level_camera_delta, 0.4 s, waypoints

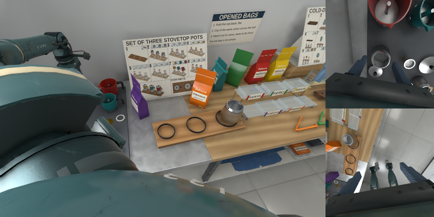R 355 161 199, 0 100 0, 71 0 -71, 110. L -412 437 576, 1 100 2, 7 2 -100, 71. Base. Head 45 47. Camera 537, 0 73 68, 100 0 0

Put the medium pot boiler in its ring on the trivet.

R500500500 L496525495500500500500 B500500500
